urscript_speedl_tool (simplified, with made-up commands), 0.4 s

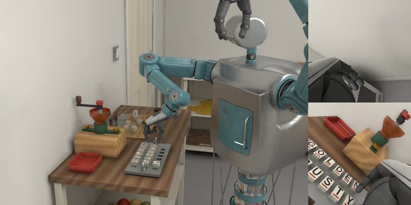R 2 561 1238, 0 100 0, -98 0 21, 17, tips 16 24 124, 15 69 126, 7 44 65. L 194 65 778, 0 100 0, 88 0 47, 45, tips 15 -17 124, 21 -77 125, 4 -77 125. Base. Camera 1471, 0 30 95, 100 -1 0

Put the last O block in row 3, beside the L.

right: speedl(in_tool([-0.060, 0.099, -0.161, 0.00, 0.01, -0.11]), a=5)
right: rq_move(209)
right: set_thumb([0.000, 0.000, 0.000])
right: set_index([0.000, 0.000, 0.000])
right: set_middle([-0.002, 0.000, 0.012])
left: speedl(in_tool([0.000, 0.000, 0.000, 0.00, 0.00, 0.00]), a=5)
left: rq_move(136)
left: set_thumb([0.000, 0.000, 0.000])
left: set_index([0.000, 0.000, 0.000])
left: set_middle([0.000, 0.000, 0.000])
set_base([0.000, 0.000, 0.000])
